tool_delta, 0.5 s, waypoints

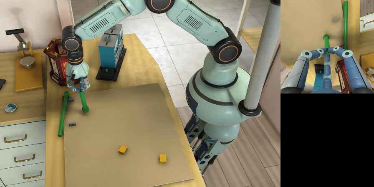R -246 886 925, 0 100 1, -80 0 60, 7, tips 0 -10 146, 10 5 146, -11 6 146. Base. Camera 1046, 0 70 71, 100 -1 0

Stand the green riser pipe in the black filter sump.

R393540435501500437493t500511494i486492491m515492491 B500500500
